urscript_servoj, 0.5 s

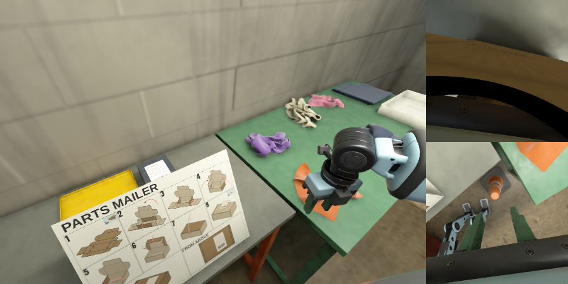R joints 76 72 -74 124 79 -87 51, 355 -341 165, 0 0 -100, -1 -100 0, 43. L joints 98 120 -110 107 84 -57 7, 180 650 112, 16 4 -99, 32 -95 1, 41. Torso joints 500. Base. Head -10 40. Camera 121 -14 634, 75 -13 -64, -17 -98 0
servoj([1.3274, 1.2630, -1.2882, 2.1634, 1.3810, -1.5239, 0.8943]) # right
rq_move(155) # right
servoj([1.7050, 2.0913, -1.9228, 1.8716, 1.4726, -1.0019, 0.1222]) # left
rq_move(161) # left
set_torso([0.500])
set_base([0.000, 0.000, 0.0000])
set_head([-0.1749, 0.6975])

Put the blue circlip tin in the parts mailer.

servoj([1.3279, 1.2615, -1.2882, 2.1627, 1.3808, -1.5252, 0.8952]) # right
servoj([1.7074, 2.0689, -1.9764, 1.8377, 1.4585, -0.9409, 0.1191]) # left
rq_move(184) # left
set_base([0.000, 0.000, 0.0001])
set_head([-0.1723, 0.6977])
